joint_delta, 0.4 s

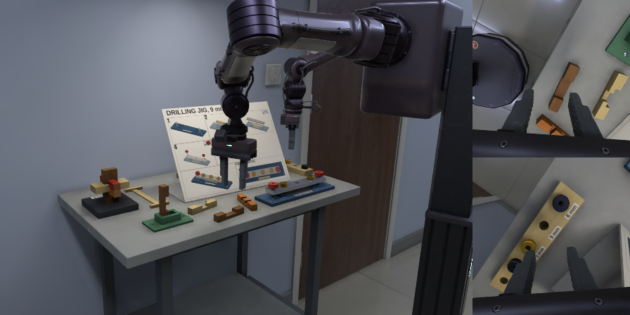R joints 98 43 -119 96 -65 3 117, 488 -233 954, 0 0 -100, -42 91 0, 37. L joints 103 67 -123 118 -68 -5 -124, 385 295 962, 0 0 -100, 99 13 0, 42. Torso joints 834. Base. Camera -234 1188 1322, 55 -80 -26, -82 -57 2

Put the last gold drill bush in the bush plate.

R463490502408517509524500 B500500500
